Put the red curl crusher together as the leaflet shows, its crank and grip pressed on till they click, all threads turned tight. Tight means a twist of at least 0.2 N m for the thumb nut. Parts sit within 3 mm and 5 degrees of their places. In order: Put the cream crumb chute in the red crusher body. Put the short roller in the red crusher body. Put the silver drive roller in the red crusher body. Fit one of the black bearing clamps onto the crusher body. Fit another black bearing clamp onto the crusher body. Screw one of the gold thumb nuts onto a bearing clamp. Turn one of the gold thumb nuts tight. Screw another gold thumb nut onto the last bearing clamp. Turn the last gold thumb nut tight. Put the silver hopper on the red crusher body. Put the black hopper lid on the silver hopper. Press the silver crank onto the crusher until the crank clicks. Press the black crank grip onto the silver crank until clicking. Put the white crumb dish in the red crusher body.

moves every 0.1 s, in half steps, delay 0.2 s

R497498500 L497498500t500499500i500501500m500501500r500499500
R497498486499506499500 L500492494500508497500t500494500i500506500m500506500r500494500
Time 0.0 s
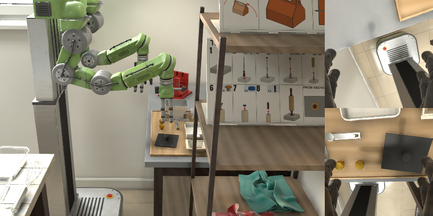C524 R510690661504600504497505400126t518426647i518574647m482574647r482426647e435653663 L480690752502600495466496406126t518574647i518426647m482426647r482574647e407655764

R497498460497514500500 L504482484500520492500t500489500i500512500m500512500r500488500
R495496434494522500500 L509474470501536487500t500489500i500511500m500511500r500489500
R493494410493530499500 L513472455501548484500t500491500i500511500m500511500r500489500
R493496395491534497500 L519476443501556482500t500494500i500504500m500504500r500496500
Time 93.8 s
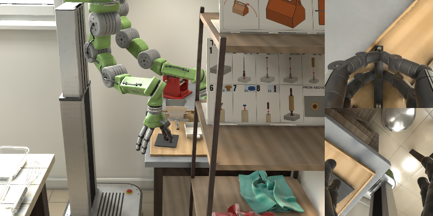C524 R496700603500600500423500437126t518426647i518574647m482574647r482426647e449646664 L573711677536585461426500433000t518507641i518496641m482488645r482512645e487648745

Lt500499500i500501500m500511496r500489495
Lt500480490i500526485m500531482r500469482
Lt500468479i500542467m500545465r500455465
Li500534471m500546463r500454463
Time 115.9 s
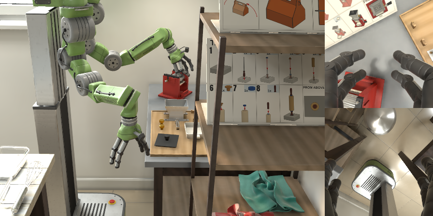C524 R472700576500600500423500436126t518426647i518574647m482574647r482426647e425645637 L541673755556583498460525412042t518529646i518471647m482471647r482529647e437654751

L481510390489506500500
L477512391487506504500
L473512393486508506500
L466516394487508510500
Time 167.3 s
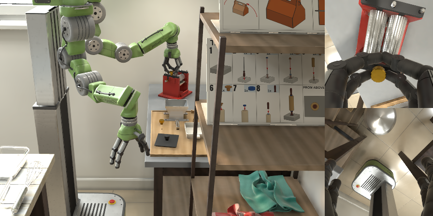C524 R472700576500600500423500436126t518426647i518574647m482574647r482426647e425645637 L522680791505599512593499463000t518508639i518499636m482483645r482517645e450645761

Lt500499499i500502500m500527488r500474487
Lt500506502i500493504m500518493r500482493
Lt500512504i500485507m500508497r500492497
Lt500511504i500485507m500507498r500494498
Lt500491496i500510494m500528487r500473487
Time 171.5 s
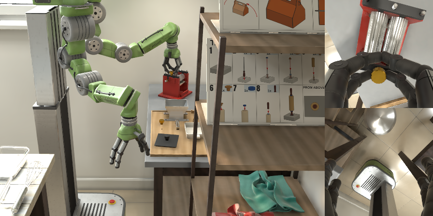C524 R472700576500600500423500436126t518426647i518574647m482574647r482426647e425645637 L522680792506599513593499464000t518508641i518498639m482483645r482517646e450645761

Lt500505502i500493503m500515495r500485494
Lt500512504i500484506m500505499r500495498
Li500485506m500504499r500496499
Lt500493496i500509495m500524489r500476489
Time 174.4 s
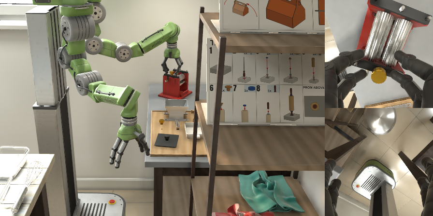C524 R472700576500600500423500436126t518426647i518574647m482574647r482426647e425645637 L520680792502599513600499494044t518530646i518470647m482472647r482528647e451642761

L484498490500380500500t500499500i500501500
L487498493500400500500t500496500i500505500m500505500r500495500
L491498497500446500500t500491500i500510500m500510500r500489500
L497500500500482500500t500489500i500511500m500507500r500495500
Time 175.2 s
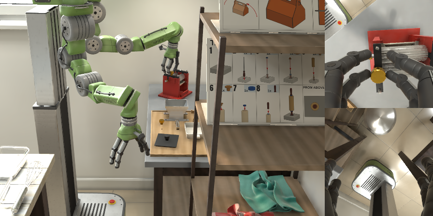C524 R472700576500600500423500436126t518426647i518574647m482574647r482426647e425646636 L517680790490599509560499580020t518518646i518482647m482480647r482519647e452633761

Lt500480489i500530482m500535481r500466481
L500498503500522500500t500486492i500520488m500533483r500467482
L504498507500566500500t500493496i500510495m500528487r500472486
L509496508500604500500t500501500i500500501m500519493r500482493
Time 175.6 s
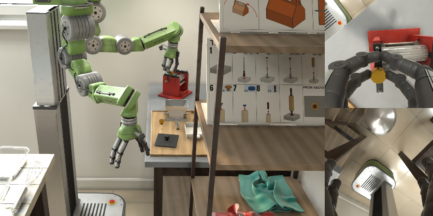C524 R472700576500600500423500436126t518426647i518574647m482574647r482426647e425646636 L517680790490599509561499579000t518508642i518498640m482482646r482517646e451634761

L511498508500620500500t500507502i500491504m500508497r500492497
L513498504499622499500t500509503i500487505m500504499r500496499
L513498501499622499500t500503501i500495502m500510496r500490496
L511500500501600499500t500486494i500518490m500530486r500470485
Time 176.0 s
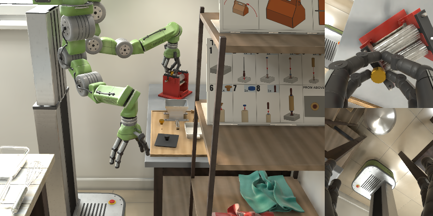C524 R472700576500600500423500436126t518426647i518574647m482574647r482426647e425646636 L519680792498599513598500520003t518513643i518493642m482481646r482518647e451641761

L506500500501556499500t500472484i500537474m500545470r500454469
Lt500473482i500535472m500549464r500451463
Lt500481488i500525482m500544471r500456470
Lt500488493i500517490m500537480r500463479
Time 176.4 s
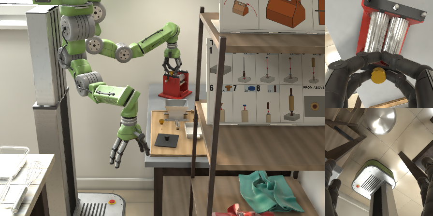C524 R472700576500600500423500436126t518426647i518574647m482574647r482426647e425646636 L522680792506599512593499464000t518508641i518498639m482483645r482517646e450645761

Lt500494496i500508495m500529486r500471485
Lt500501499i500499500m500520492r500480491
L497498500t500507502i500490504m500510497r500489496
Lt500512504i500484506m500503499r500496499
Lt500505502i500494503m500510497r500489496
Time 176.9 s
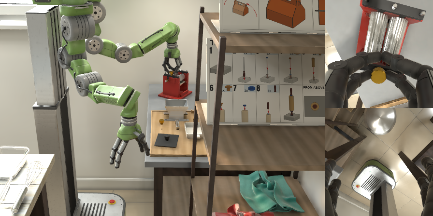C524 R472700576500600500423500436126t518426647i518574647m482574647r482426647e425646636 L522680792506599512593499464000t518511642i518495640m482482646r482518646e450645761

Lt500485493i500520489m500531484r500468484
Lt500469482i500539472m500547468r500453467
Lt500473483i500535472m500549464r500451463
Lt500481488i500526481m500546468r500454467
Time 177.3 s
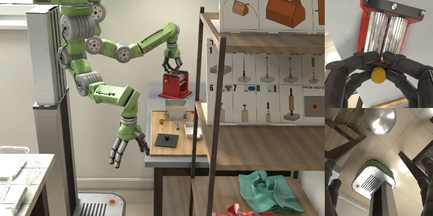C524 R472700576500600500423500436126t518426647i518574647m482574647r482426647e425646636 L522680792506599512593499464000t518508640i518498638m482483645r482517646e450645761

Lt500487492i500518488m500539476r500460475
Lt500493496i500510495m500532484r500467483
Lt500500499i500502500m500524490r500476490
Lt500506502i500493504m500514495r500485495
Lt500512505i500484507m500504499r500495499
Li500484506m500503499r500496499
Lt500492497i500509495m500523490r500476489
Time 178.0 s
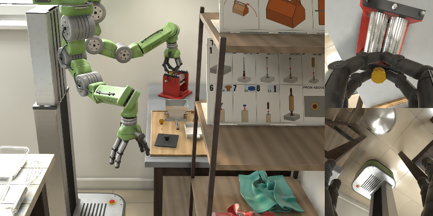C524 R472700576500600500423500436126t518426647i518574647m482574647r482426647e425646636 L522680792506599512593499464002t518513642i518495641m482482646r482518647e450645761

Lt500473486i500534478m500541475r500458474
Lt500468480i500541468m500549464r500450463
Lt500481487i500526480m500547467r500453466
Lt500487492i500518488m500540475r500459474
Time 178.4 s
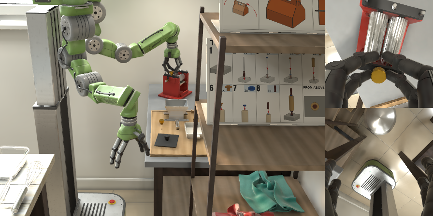C524 R472700576500600500423500436126t518426647i518574647m482574647r482426647e425646636 L522680792506599512593499464000t518508640i518498638m482483646r482517646e450645761

Lt500493496i500510495m500533483r500467482
Lt500500499i500502500m500525489r500475488
Lt500506502i500493504m500515494r500484494
Lt500512505i500484507m500505499r500494499
Lt500511504i500483506m500504499r500496498
Lt500510503i500485504m500499500r500500499
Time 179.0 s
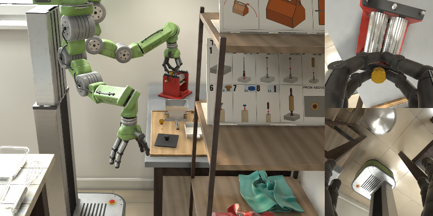C524 R472700576500600500423500436126t518426647i518574647m482574647r482426647e425646636 L522680792506599512593499464002t518512641i518495640m482482646r482518646e450645761

Lt500509502i500487503m500494500r500506500
Lt500508501i500489501m500492500r500508500
Lt500504501i500493501
Li500497500
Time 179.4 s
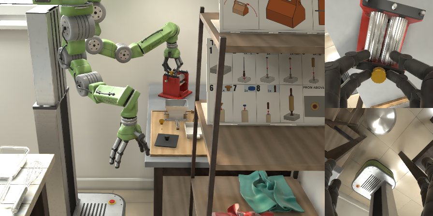C524 R472700576500600500423500436126t518426647i518574647m482574647r482426647e425646636 L522680792506599512593499464035t518526646i518475646m482478646r482522646e450645761

L494498500500478500500
L489498500500434500500t500499500i500501500e506488500
L483498500500396500500
L484498499500382500500t500499500
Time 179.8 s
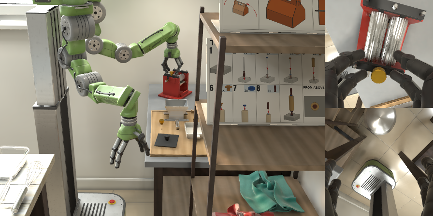C524 R472700576500600500423500436126t518426647i518574647m482574647r482426647e425646636 L521680792504599513597499475042t518529647i518471647m482473646r482527646e450644761

L483500495499380501500i500501500
L486498492500378500500t500499500i500501500
L487498493500400500500t500495500i500505500m500505500r500495500
L493498496500446500500t500490500i500510500m500510500r500490500
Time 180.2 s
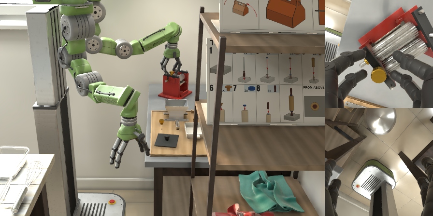C524 R472700576500600500423500436126t518426647i518574647m482574647r482426647e425646636 L518680791493599512584499554040t518528647i518472647m482473646r482527646e451636761

Lt500496499i500506499m500505499r500495499
Lt500485495i500523492m500522492r500478492
Lt500497500i500503500m500503500r500497500
Lt500499502i500500502m500497501r500502501
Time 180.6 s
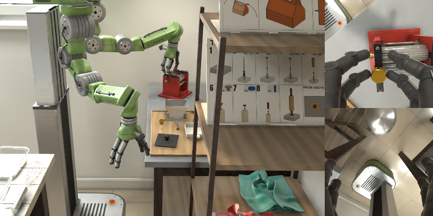C524 R472700576500600500423500436126t518426647i518574647m482574647r482426647e425646637 L517680790490599509560499580023t518520646i518480646m482480646r482520646e451633761

L497498500t500497499i500506498m500513496r500487496
Lt500481491i500528485m500533484r500468484
Lt500474484i500537475m500542474r500458474
Lt500484491i500522486m500537479r500463479
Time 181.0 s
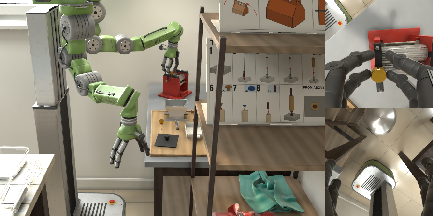C524 R472700576500600500423500436126t518426647i518574647m482574647r482426647e425646637 L517680790490599509561499580005t518512644i518491643m482482646r482519646e451633761

L500498503500520500500t500491495i500513493m500529485r500470485
L504498507500566500500t500498498i500504498m500521491r500479491
L509498508500604500500t500505501i500495502m500511496r500489496
L511498508500620500500t500510503i500486505m500502499r500498499
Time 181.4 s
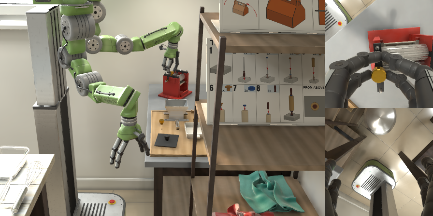C524 R472700576500600500423500436126t518426647i518574647m482574647r482426647e425646637 L517680790490599510568499573000t518508642i518498640m482483646r482518646e451635761

L511500505500620500500r500497499
L513500504500620497500t500493497i500508496m500520492r500480492
Re501498499 L510500501499600499500t500476487i500532480m500538478r500461478e499538501
L504498501500556500500t500468480i500541468m500549465r500452465
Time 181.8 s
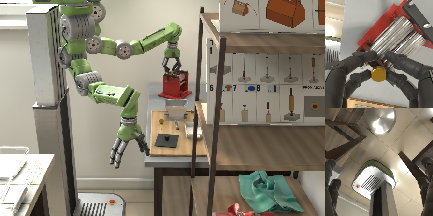C524 R472700576500600500423500436126t518426647i518574647m482574647r482426647e425646636 L520680792501599513600500498015t518517645i518487644m482481646r482519646e450643760

Lt500479486i500528478m500546468r500455468
Lt500485491i500520486m500539476r500461476
Lt500491495i500512493m500532484r500469484
Lt500496497i500506496m500526488r500474488
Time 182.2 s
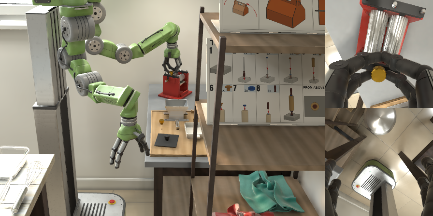C524 R472700576500600500423500436126t518426647i518574647m482574647r482426647e425645636 L522680791505599512593499464000t518508641i518498639m482483645r482517645e450646761

Lt500501499i500500499m500520491r500480491
Lt500512503i500486505m500506498r500494498
Lt500520505i500473508m500493501r500507501
Lt500518505i500474507m500491501r500509501
Li500485503m500490501r500510501
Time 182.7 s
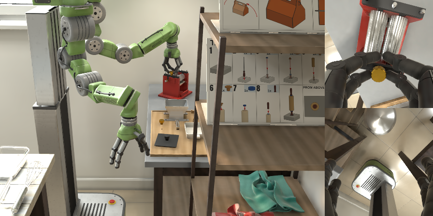C524 R472700576500600500423500436126t518426647i518574647m482574647r482426647e425645637 L522680791505599512593499464019t518520644i518485644m482481646r482519646e450646761

Lt500502501m500495501r500505501
L497500500i500499500r500502500
Lt500499500i500501500
Lt500499500r500499500
Lt500499500
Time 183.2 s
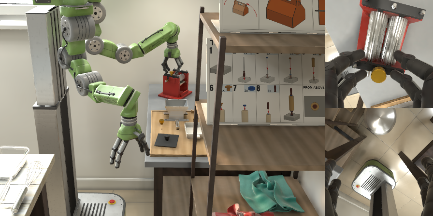C524 R472700576500600500423500436126t518426647i518574647m482574647r482426647e425645637 L522680791505599512593499464041t518529647i518472647m482472647r482527647e450646761

L499498501500498500500t500499500
L494498503500472500500t500499500i500501500
L490498502500438500500
L486500500500418500500t500499500i500501500
L486500500500412500500
L486500497500412500500
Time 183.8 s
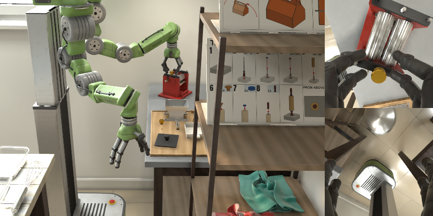C524 R472700576500600500423500436126t518426647i518574647m482574647r482426647e425645637 L521680792502599513600499491039t518528647i518472647m482472647r482527647e451643761

L487498496500414500500t500498500i500502500m500503500r500498500
L491498497500440500500t500493500i500507500m500508500r500494500
Lt500490500i500511500
Lt500495500i500505500m500506500r500494500
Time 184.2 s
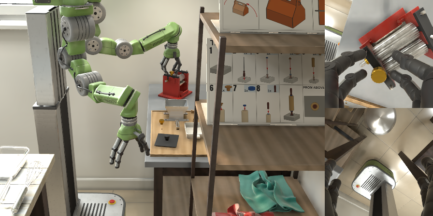C524 R472700576500600500423500436126t518426647i518574647m482574647r482426647e425645637 L518680791494599512587499550036t518526647i518474647m482474647r482526647e451637761

L497498500500500500500t500496500i500505500m500505500r500494500
Lt500494498i500509497m500510497r500490497
Lt500485494i500522491m500523490r500478491
Lt500480490i500529484m500532483r500468483
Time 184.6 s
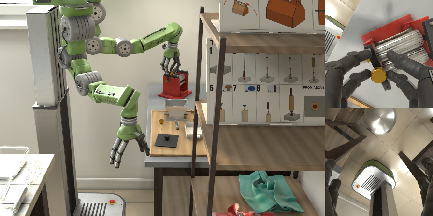C524 R472700576500600500423500436126t518426647i518574647m482574647r482426647e425645637 L518680791493599512584499554019t518517647i518482647m482481647r482519647e451637761

L499498501500502500500t500505502i500493503m500502500r500498500
L501498501500522500500t500509504r500498500
L503498503500546500500
L506500503500562500500m500504499r500496499
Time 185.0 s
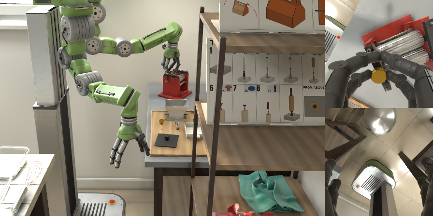C524 R472700576500600500423500436126t518426647i518574647m482574647r482426647e425645637 L518680791493599512585500553002t518511644i518493643m482481647r482519647e451637761

L506500503500564500500m500505499r500495499
L503500503501546499500m500505499r500494499
Lm500506499
Lr500494498
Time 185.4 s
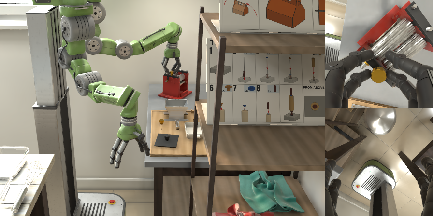C524 R472700576500600500423500436126t518426647i518574647m482574647r482426647e425645637 L520680792498599514599500514016t518516646i518484646m482481647r482519647e451641760

Lm500506498r500493498
Lm500507498
Lr500492498
L500498500500510500500
L503498500500534500500m500508497r500491497
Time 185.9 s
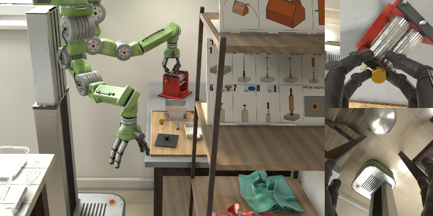C524 R472700576500600500423500436126t518426647i518574647m482574647r482426647e425645637 L520680792499599514599499510016t518516646i518484646m482482647r482519647e450642760

L506498500499556499500
L506500500499566499500r500490497
L506498500500556500500m500509497
L503498500500532500500r500489496
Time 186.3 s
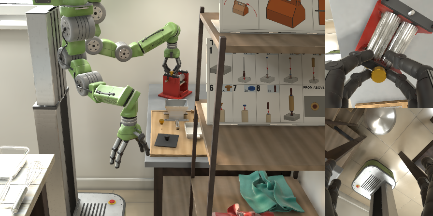C524 R472700576500600500423500436126t518426647i518574647m482574647r482426647e425645637 L521680792504599513597499477016t518516646i518484646m482481647r482519647e450644761

Lm500510497
Lr500489496
hold
Lt500505500i500495500m500506497r500494496
